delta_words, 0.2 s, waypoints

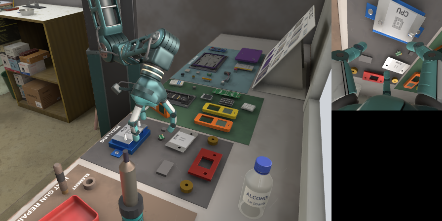R -47 436 608, -1 100 0, 60 0 80, 103, tips 0 -60 153, 52 30 153, -52 30 153. Base. Camera 518, 0 53 85, 100 0 0

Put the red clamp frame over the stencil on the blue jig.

R right 48 near 25 ccw 9 open 1t500500500i500500500m500500500 B500500500
